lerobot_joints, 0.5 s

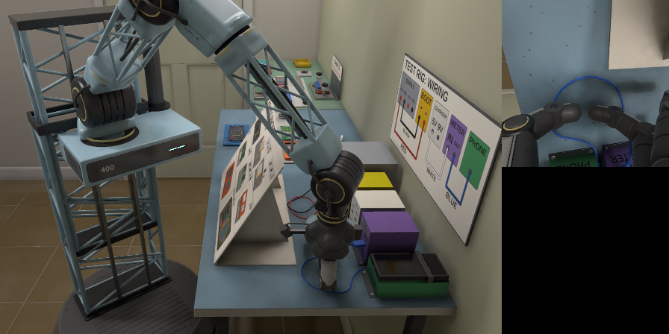R joints -1 45 21 98 -11 44 -115, 699 225 9, -11 10 -99, -75 64 15, 8, tips 0 -18 157, 30 119 162, 0 14 159, -30 118 162. Torso joints 492. Base. Camera 1170 -339 683, -70 53 -49, 60 80 1
{"j1.pos": -1.4, "j2.pos": 45.4, "j3.pos": 20.9, "j4.pos": 97.6, "j5.pos": -10.6, "j6.pos": 43.9, "j7.pos": -114.5, "grip.pos": 5, "thumb_x.pos": 0.0, "thumb_y.pos": -17.7, "thumb_z.pos": 157.2, "index_x.pos": 30.3, "index_y.pos": 119.3, "index_z.pos": 161.7, "middle_x.pos": 0.0, "middle_y.pos": 13.9, "middle_z.pos": 158.8, "ring_x.pos": -30.3, "ring_y.pos": 118.4, "ring_z.pos": 162.4, "t1.pos": 491.8, "forward.pos": 0.0, "left.pos": 0.0, "turn_left.pos": 0.0}

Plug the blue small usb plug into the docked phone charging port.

{"j1.pos": 3.6, "j2.pos": 44.5, "j3.pos": 21.4, "j4.pos": 101.1, "j5.pos": -8.5, "j6.pos": 42.1, "j7.pos": -115.2, "grip.pos": 6, "thumb_x.pos": 0.0, "thumb_y.pos": -17.5, "thumb_z.pos": 158.0, "index_x.pos": 30.3, "index_y.pos": 122.7, "index_z.pos": 158.4, "middle_x.pos": 0.0, "middle_y.pos": 14.8, "middle_z.pos": 159.7, "ring_x.pos": -30.3, "ring_y.pos": 124.6, "ring_z.pos": 157.6, "t1.pos": 491.7, "forward.pos": 0.0, "left.pos": 0.0, "turn_left.pos": 0.0}
